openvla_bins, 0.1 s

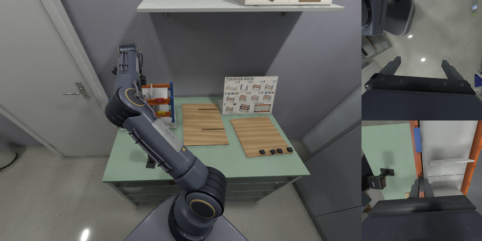R -212 -128 754, 0 66 75, -6 -75 66, 12. L -396 555 161, 0 66 75, -43 68 -60, 110. Base. Head -45 48. Camera 742, 0 -67 -75

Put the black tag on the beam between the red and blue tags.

128 130 130 128 128 128 0 128 128 128 128 128 128 255 128 128 128 128 128
